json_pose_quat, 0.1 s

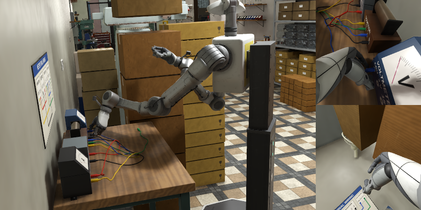R 499 20 460, 39 90 22, 78 -44 45, 12, tips 16 31 122, 18 71 124, 7 47 80, -11 43 71. L 789 324 28, 68 18 -71, 61 -67 42, 14, tips 16 -29 122, 18 -72 124, 6 -47 79, -11 -43 72. Base. Camera -370 1701 656, 44 -86 -27, -89 -44 -6
{"right": {"position": [0.499, 0.020, 0.460], "rotation": [0.262, -0.427, -0.458, -0.735], "gripper": 0.012, "thumb": [0.016, 0.031, 0.122], "index": [0.018, 0.071, 0.124], "middle": [0.007, 0.047, 0.080], "ring": [-0.011, 0.043, 0.071]}, "left": {"position": [0.789, 0.324, 0.028], "rotation": [0.074, 0.833, 0.402, 0.374], "gripper": 0.014, "thumb": [0.016, -0.029, 0.122], "index": [0.018, -0.072, 0.124], "middle": [0.006, -0.047, 0.079], "ring": [-0.011, -0.043, 0.072]}, "base": [0.000, 0.000, 0.000]}

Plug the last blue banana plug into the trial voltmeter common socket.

{"right": {"position": [0.501, 0.020, 0.459], "rotation": [0.261, -0.427, -0.458, -0.734], "thumb": [0.017, 0.031, 0.122], "index": [0.018, 0.070, 0.124], "ring": [-0.011, 0.043, 0.072]}, "left": {"position": [0.784, 0.322, 0.032], "rotation": [0.074, 0.833, 0.401, 0.374], "gripper": 0.012, "thumb": [0.017, -0.031, 0.122], "index": [0.017, -0.071, 0.124], "middle": [0.007, -0.048, 0.083], "ring": [-0.011, -0.043, 0.075]}}
